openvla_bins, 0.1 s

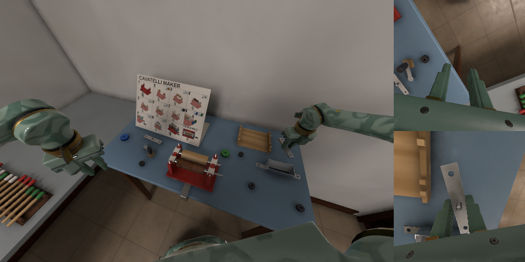R 439 76 640, -1 65 76, 100 0 1, 21. L -317 121 419, 1 66 75, -87 38 -33, 28. Base. Camera 588, 0 -67 -74

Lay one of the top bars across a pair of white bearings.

112 127 119 128 106 102 0 128 128 128 128 128 128 64 128 128 128
